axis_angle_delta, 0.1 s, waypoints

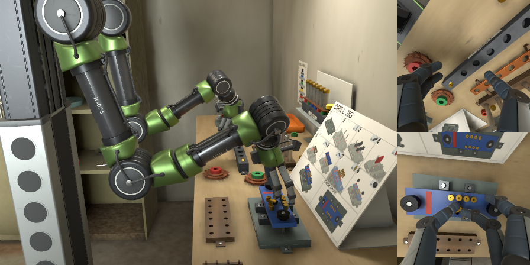R 541 -178 95, 24 -6 -97, 15 -98 10, 22, tips 0 -16 146, 12 46 146, -12 0 141. L 482 297 101, 0 0 -100, 77 64 0, 78, tips 0 48 146, 12 -47 147, -12 -47 147. Base. Camera 321 -1038 531, 2 96 -29, 100 -3 -4

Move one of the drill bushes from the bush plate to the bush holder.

right position: 0.0 0.0 0.5; rotation: -0.39 -0.51 -0.76 0.5; gripper: 2.1; thumb: 0.0 0.0 -0.1; index: 0.0 0.0 0.0; middle: 0.0 0.0 0.1
left position: -0.1 0.0 0.0; thumb: 0.0 -0.1 0.0; middle: 0.0 0.0 0.0
base: 0.0 0.0 0.0
